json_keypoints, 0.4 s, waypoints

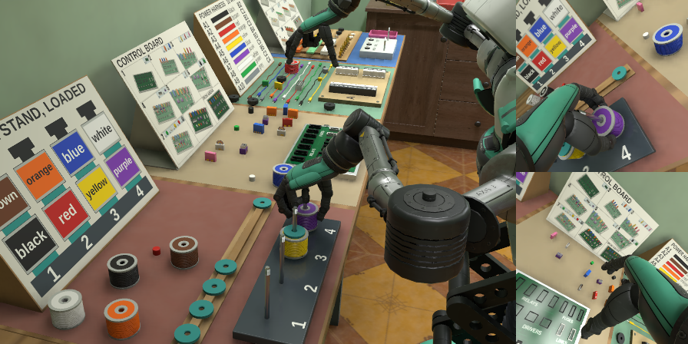R 553 -302 1027, -1 0 -100, 100 -1 -1, 96, tips 15 -12 123, 23 106 124, 6 106 125, -10 40 67, -21 39 60. L 465 136 854, 0 1 -100, -100 1 0, 45, tips 15 -16 124, 24 -76 125, 7 -76 125, -10 -43 56, -22 -41 51. Base. Camera 279 1048 1436, 26 -84 -47, -96 -30 0
{"right": {"points": [553.2, -302.6, 1146.9, 494.5, -301.9, 1027.2, 610.5, -302.7, 1026.6], "thumb": [15.0, -12.3, 123.0], "index": [23.3, 105.5, 124.3], "middle": [6.1, 106.3, 125.3], "ring": [-10.0, 40.2, 66.5], "little": [-21.0, 38.7, 59.9]}, "left": {"points": [464.3, 134.5, 973.9, 432.1, 136.1, 853.8, 497.3, 135.7, 854.0], "thumb": [15.5, -15.7, 124.3], "index": [24.3, -75.6, 125.4], "middle": [6.7, -76.1, 125.3], "ring": [-10.0, -42.7, 56.2], "little": [-21.8, -41.4, 51.2]}, "base": [0.0, 0.0, 0.000]}

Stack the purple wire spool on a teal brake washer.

{"right": {"points": [553.3, -302.7, 1146.9, 494.7, -302.0, 1027.2, 610.7, -302.8, 1026.6], "thumb": [14.9, -12.0, 123.1], "index": [23.1, 105.6, 124.3], "middle": [5.9, 106.3, 125.3], "ring": [-10.1, 40.5, 66.4], "little": [-20.7, 38.6, 60.0]}, "left": {"points": [464.7, 134.7, 1001.8, 429.3, 135.7, 881.7, 500.6, 136.3, 881.9], "thumb": [15.3, -12.5, 124.3], "index": [24.5, -79.0, 125.5], "middle": [6.7, -80.3, 125.4], "ring": [-10.1, -41.3, 56.1], "little": [-21.3, -41.0, 51.5]}, "base": [0.0, 0.1, 0.000]}
